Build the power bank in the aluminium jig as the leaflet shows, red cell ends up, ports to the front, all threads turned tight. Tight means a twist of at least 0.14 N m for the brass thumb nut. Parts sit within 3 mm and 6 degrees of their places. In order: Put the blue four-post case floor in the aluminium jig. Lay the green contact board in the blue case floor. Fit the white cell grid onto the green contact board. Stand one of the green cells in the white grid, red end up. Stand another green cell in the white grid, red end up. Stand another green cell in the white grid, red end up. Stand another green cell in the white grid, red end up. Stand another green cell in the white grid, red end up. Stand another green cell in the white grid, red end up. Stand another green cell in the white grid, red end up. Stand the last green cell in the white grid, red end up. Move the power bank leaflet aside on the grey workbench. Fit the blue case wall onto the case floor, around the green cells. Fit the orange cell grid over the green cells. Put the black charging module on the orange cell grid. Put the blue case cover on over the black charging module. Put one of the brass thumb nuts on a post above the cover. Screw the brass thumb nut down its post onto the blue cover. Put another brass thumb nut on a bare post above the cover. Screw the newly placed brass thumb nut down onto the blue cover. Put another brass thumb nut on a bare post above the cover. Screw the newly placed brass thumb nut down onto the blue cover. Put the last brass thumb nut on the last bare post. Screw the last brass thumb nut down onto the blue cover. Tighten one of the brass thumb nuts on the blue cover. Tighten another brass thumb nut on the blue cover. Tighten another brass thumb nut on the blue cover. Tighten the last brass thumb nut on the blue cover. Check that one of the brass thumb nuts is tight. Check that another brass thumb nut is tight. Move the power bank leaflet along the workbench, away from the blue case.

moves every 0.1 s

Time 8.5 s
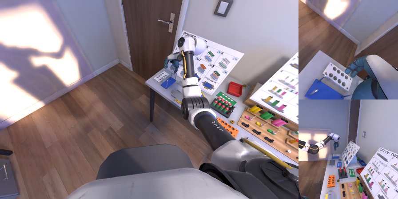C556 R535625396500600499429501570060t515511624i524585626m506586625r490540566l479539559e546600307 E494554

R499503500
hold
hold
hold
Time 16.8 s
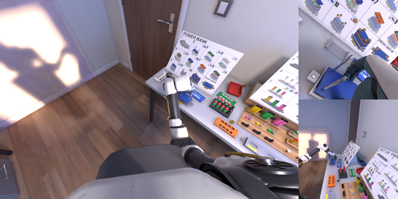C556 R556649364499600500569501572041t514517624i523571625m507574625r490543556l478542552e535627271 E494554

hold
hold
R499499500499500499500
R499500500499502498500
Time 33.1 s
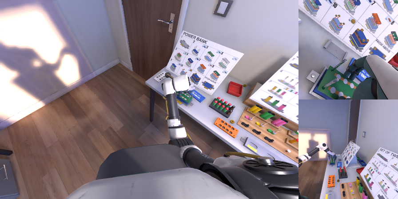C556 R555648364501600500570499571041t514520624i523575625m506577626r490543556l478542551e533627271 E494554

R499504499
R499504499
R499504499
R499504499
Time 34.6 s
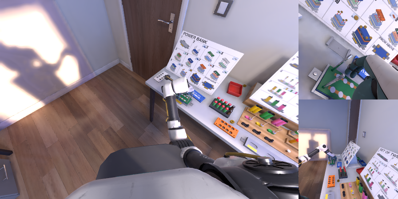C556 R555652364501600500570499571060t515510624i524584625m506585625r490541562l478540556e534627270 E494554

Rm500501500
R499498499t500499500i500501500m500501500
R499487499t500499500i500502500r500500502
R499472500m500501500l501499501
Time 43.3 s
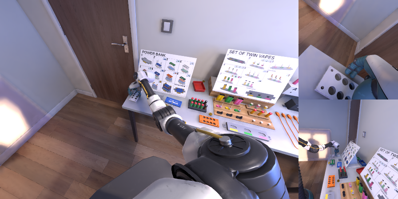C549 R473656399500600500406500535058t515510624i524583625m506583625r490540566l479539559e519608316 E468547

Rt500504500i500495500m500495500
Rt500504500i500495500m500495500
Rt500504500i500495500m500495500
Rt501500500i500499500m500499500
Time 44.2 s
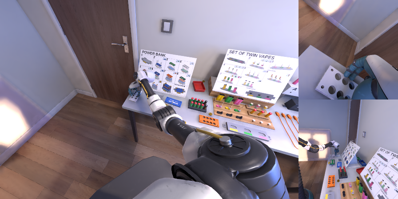C549 R473656399500600500406500535042t515519624i524575625m507577625r490540563l478539557e519608317 E468547

Rt501508499i500496500m500494499l501501498
Rt501510498r500501498l500501498
Rt501511498i499496499m499493498r500501498l500500498
Rt501512498i499495499r500501498l500500498
Rt501513498m499492498r500501498
Rt501515497i500494499m500492498r500501498l500501498
hold
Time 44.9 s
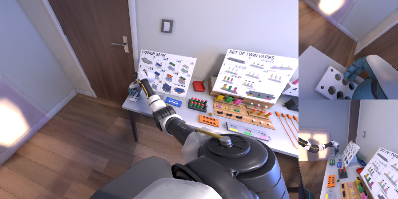C549 R473656399500600500406500535042t515518624i523574625m506576625r490542558l478541553e519608317 E468547

Rt502517497i500493499m500491498r500501498
Rt502518496m500490497l500501499
R500498498
R500485498500501499500
R501468498
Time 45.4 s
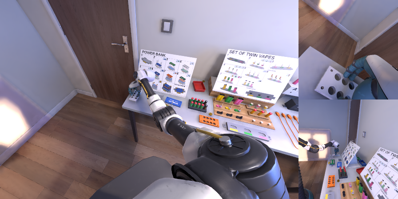C549 R473653399500600500407500536041t514518624i524574625m507576625r490543557l478542552e519608316 E468547

R503452497500503500500
R508448494500506500500
R515451490500512500500
R521460487500516500500
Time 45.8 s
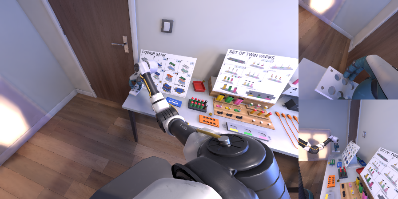C549 R476635397500600501410500544041t514518624i524574625m507576625r490543557l478542552e522610316 E468547

R523475486500518500500
R524487486500519500500
R524495485499520500500
R524497485500519500500
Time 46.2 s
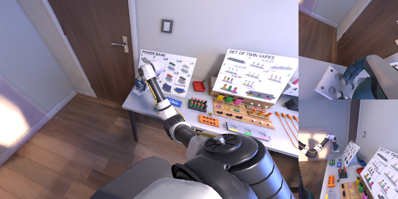C549 R487629391500600500428500570041t514518624i524574625m507576625r490543557l478542552e531616310 E468547

R524498485500519500500
R524498485500519500500
R524498485500519500500
R525499486500519499500
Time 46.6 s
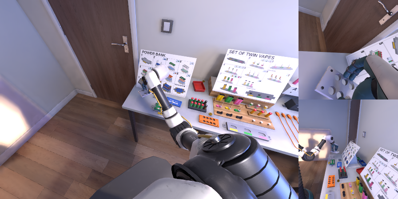C549 R498629385500600501450499587041t514518624i524574625m507576625r490543557l478542552e539621304 E468547

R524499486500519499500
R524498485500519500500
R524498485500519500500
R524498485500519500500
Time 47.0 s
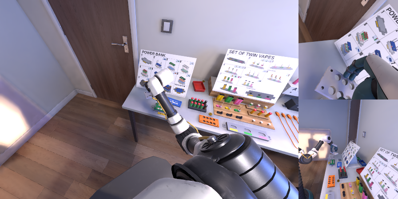C549 R508629380500600501475499597041t514518624i524574625m507576625r490543557l478542552e546624298 E468547

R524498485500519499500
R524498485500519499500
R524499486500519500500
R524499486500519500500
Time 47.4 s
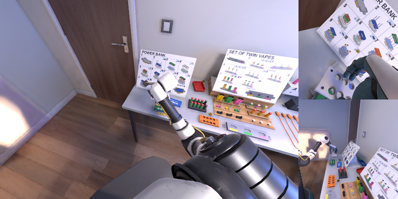C549 R517629375500600501500499600041t514518624i524574625m507576625r490543557l478542552e552625293 E468547

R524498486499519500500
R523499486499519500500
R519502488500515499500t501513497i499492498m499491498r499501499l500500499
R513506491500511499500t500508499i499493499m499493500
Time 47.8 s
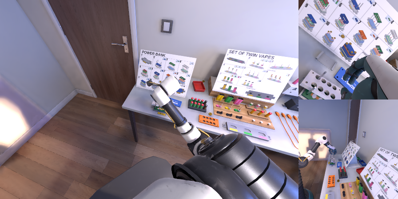C549 R527630369500600501527499596011t517538620i523564624m506564622r490543556l478542551e559625290 E468547

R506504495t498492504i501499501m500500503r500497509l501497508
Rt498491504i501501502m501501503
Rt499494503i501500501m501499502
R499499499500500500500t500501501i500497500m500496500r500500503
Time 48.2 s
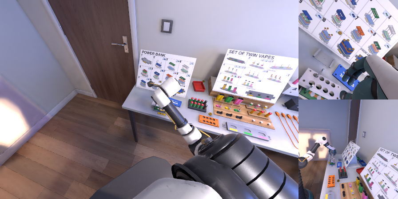C549 R528631369500600501529499596016t515531624i524563625m507562625r490540565l479539559e560625288 E468547

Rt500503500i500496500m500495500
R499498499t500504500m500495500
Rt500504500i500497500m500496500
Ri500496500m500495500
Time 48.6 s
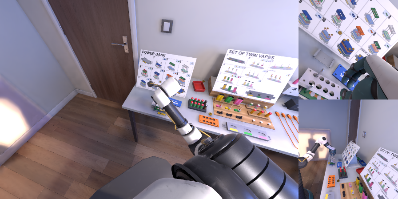C549 R528631369500600501530499596007t515536624i524559625m506557625r490540566l479539559e560625288 E468547

Rt500503500i500496500m500495500
Rt500503500i500496500m500495500
Rt500501500m500499500
R491495502t500486500i500514500m500518500
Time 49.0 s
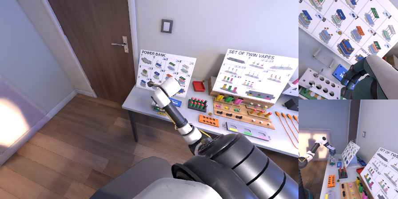C549 R528631369500600501530499596001t515538624i524555625m507553625r490540566l479539559e560625288 E468547

R479490506500499500500t500473500i500523500m500527500
R465484511500497500500t500472500i500528500m500524500
R456480514500496500500m500518500
R458480513500497500500
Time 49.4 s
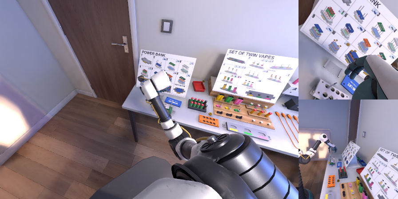C549 R514624374500600501526499597058t515510624i524584625m507582625r490540566l479539559e538627293 E468547

R466484510499498500500
R479490506
R491494502500499500500
hold
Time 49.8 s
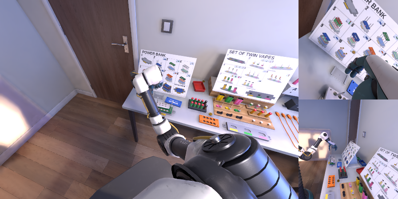C549 R507621376500600500524500597062t515508624i524585625m507585625r490540566l479539559e524625296 E468547

hold
hold
R499498499 B499499499
B493496495
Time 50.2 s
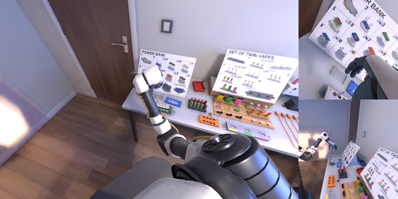C549 R507621376500600500524500597062t515508624i524585625m507585625r490540566l479539559e524625296 E468547

B482491488
B471486480
B463482474
B459481472
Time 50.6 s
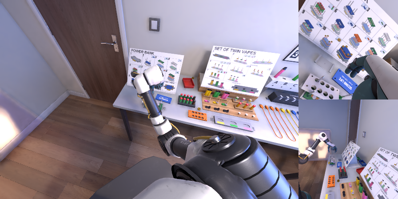C549 R508621375500600500524500597062t515508624i524585625m507585625r490540566l479539559e523625297 E468547

B461482473
B468485478
B479489485
B491495493
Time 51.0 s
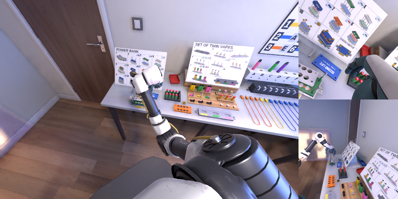C549 R506621376499600500524500597062t515508624i524585625m507585625r490540566l479539559e521625298 E468547

hold
hold
hold
hold
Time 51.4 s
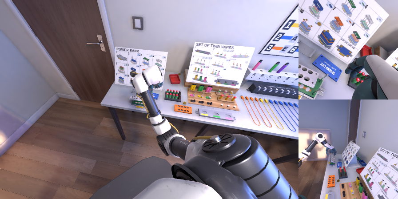C549 R507621376500600500524500597062t515508624i524585625m507585625r490540566l479539559e524625296 E468547

hold
hold
hold
hold
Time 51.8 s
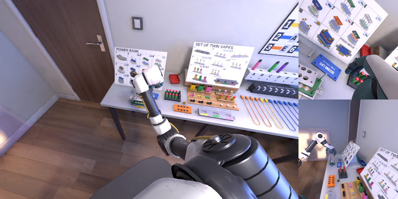C549 R507621376500600500524500597062t515508624i524585625m507585625r490540566l479539559e524625297 E468547

hold
hold
R491500504496499501500
R481502510491498502500
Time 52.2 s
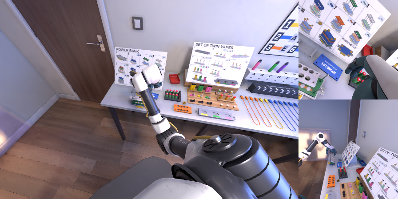C549 R504622377499600496523504597062t515508624i524585625m507585625r490540566l479539559e523624298 E468547

R472504515487496504500
R470505517486496504500
R469505517486496504500
R470505516486496504500
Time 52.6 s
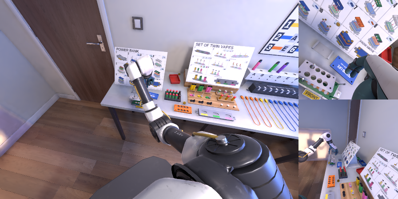C549 R492625384495597475517525595062t515508624i524585625m507585625r490540566l479539559e515615307 E468547

R470504516486496504500
R471505516486496504500
R473511515488497504500
R478517513490498503500
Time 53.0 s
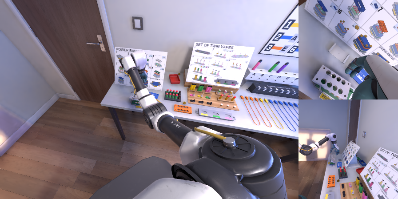C549 R481629390492590456510544589062t515508624i524585625m507585625r490540566l479539559e507603317 E468547

R488523508495499502500
R496527504
R500529500500500500500
R500524500
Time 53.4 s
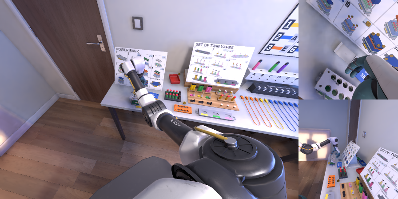C549 R479640392491588453509548587062t515508624i524585625m507585625r490540566l479539559e506601318 E468547

R500513500501500500500
R500505499
hold
hold
hold
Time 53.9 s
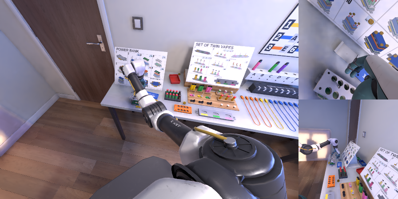C549 R479643392491588453509547588062t515508624i524585625m507585625r490540566l479539559e507601318 E468547

R500507497
R500516495
R500518492
R499512493
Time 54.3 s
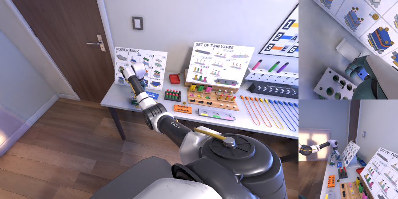C549 R479648391491588453509547588062t515508624i524585625m507585625r490540566l479539559e507604316 E468547

R499506495
hold
hold
Rt500507500i500494500m500495500
hold
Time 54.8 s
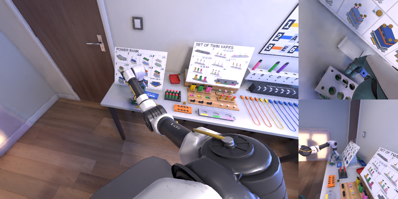C549 R478650390491588453509547588060t515509624i524584625m507584625r490540566l479539559e507605315 E468547

Rm500495500
Rt500504500i500495500m500495500
Rt500504500i500495500m500495500
Rt500504500i500495500m500495500
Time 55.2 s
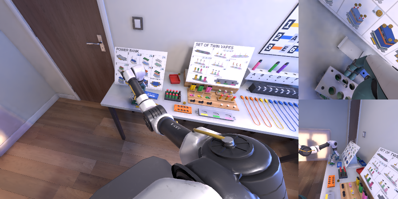C549 R478650390491588453509547588047t515515624i524577625m507577625r490540566l479539559e507605315 E468547

Rt500504500i500495500m500495500
Rt500504500i500495500m500495500
Rt500499500i500495500m500495500
Rt500501500i500499500m500498499
